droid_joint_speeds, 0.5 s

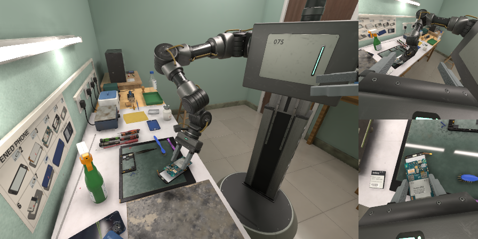R joints 85 27 -125 111 -50 -52 -10, 537 -208 39, 57 -3 -82, -5 -100 0, 53. L joints 48 54 -21 140 -53 18 -85, 379 124 408, 6 -96 -26, -100 -7 3, 110. Torso joints 740. Camera 897 156 521, -62 -62 -48, -71 71 0

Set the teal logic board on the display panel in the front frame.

[-0.03, -0.01, 0.01, -0.19, 0.13, 0.10, -0.18, 0.54, 0.00, 0.00, 0.00, 0.00, 0.00, 0.00, 0.00, 0.00, 0.000]
